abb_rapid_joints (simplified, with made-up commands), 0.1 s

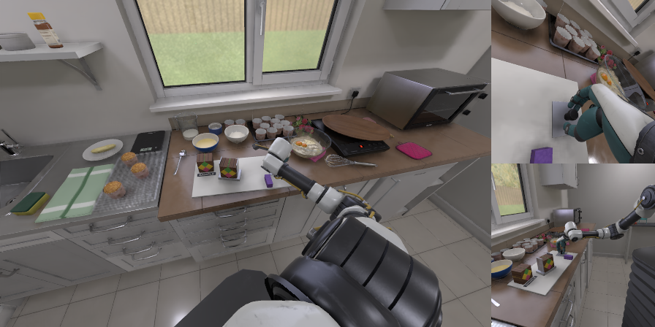R joints -1 50 100 16 -80 69, 411 -555 946, 1 0 -100, 51 -86 1, 30, tips 15 25 124, 24 70 125, 6 69 125, -10 40 66, -22 39 60. Torso joints 419. Base. Head -40 43. Camera 56 -59 1527, 55 -47 -69, -64 -77 0
MoveAbsJ [-1.3,50.5,100.3,16.0,-80.3,68.6], v10, fine, tool0;
g_MoveTo 29.8;
Set_thumb [14.8,24.8,124.3];
Set_index [23.8,69.7,125.5];
Set_middle [6.2,69.5,125.0];
Set_ring [-10.1,40.0,65.7];
Set_little [-21.6,39.1,59.6];
Set_torso [419.0];
Set_base [0.0,0.0,0.0];
Set_head [-40.0,43.2];

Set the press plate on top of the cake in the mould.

g_MoveTo 24.3;
Set_thumb [15.1,28.6,124.3];
Set_index [23.8,63.7,125.5];
Set_middle [6.2,65.5,125.0];
Set_ring [-10.1,40.0,65.6];
Set_little [-20.9,39.2,59.1];
Set_base [0.0,0.2,0.0];
